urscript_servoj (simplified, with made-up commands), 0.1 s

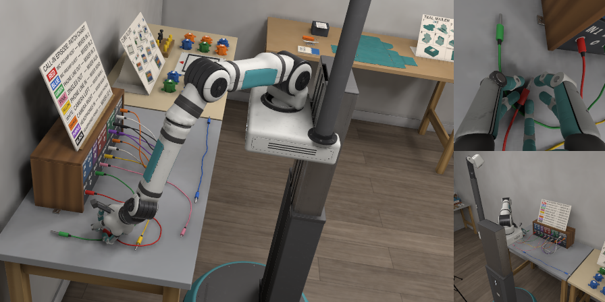R joints -47 75 83 107 -42 74, 565 304 28, 53 -37 -76, -74 -65 -20, 38, tips 0 -28 146, 26 -8 146, 16 22 146, -16 22 147, -25 -9 146. Torso joints 908. Camera 221 1493 1169, 0 -84 -55, -99 -8 13
servoj([-0.8187, 1.3057, 1.4460, 1.8720, -0.7379, 1.2972])
rq_move(193)
set_thumb([0.000, -0.028, 0.146])
set_index([0.026, -0.008, 0.146])
set_middle([0.016, 0.022, 0.146])
set_ring([-0.016, 0.022, 0.147])
set_little([-0.025, -0.009, 0.146])
set_torso([0.908])

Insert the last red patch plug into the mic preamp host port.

servoj([-0.8286, 1.3177, 1.4403, 1.8577, -0.7471, 1.3177])
rq_move(214)
set_thumb([0.000, -0.019, 0.146])
set_index([0.017, -0.006, 0.146])
set_middle([0.011, 0.015, 0.146])
set_ring([-0.011, 0.015, 0.147])
set_little([-0.017, -0.006, 0.146])
